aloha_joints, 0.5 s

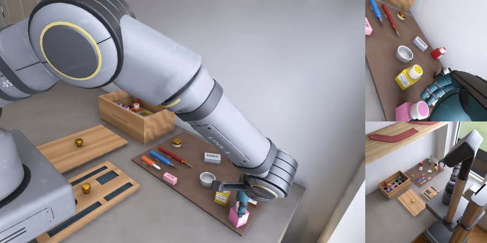R joints 62 56 15 77 34 46 -104, 451 -324 63, 0 0 -100, 90 43 0, 35, tips 12 16 105, 18 63 106, 3 63 106. Torso joints 574. Base. Camera 47 -443 472, 70 55 -46, 65 -75 9
[1.078, 0.985, 0.262, 1.346, 0.601, 0.798, -1.813, 0.43, 0.012, 0.016, 0.105, 0.018, 0.063, 0.106, 0.003, 0.063, 0.106, 0.574, 0.000, 0.000, 0.000]

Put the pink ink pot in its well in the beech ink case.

[1.078, 0.985, 0.262, 1.346, 0.601, 0.798, -1.814, 0.20, 0.013, 0.025, 0.105, 0.018, 0.052, 0.106, 0.003, 0.052, 0.106, 0.574, 0.000, 0.000, 0.000]
